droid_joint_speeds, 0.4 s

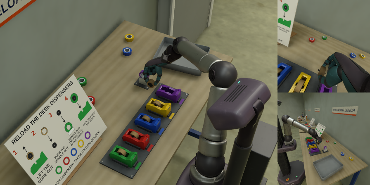R joints 70 27 29 86 25 59 -50, 471 -281 116, -7 31 -95, 100 0 -7, 17, tips 15 25 124, 15 70 125, 6 45 63, -10 42 56, -22 41 51. Torso joints 565. Base. Camera -155 934 1440, 35 -61 -72, -87 -50 0

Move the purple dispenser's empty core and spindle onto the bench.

[-0.56, 0.24, -0.12, -0.14, -0.31, -0.18, 0.52, 0.98, 0.000, 0.000, 0.000, 0.000, 0.000, 0.000, 0.000, 0.000, 0.000, 0.000, 0.000, 0.000, 0.000, 0.000, 0.000, 0.000, 0.000, 0.000, 0.000]
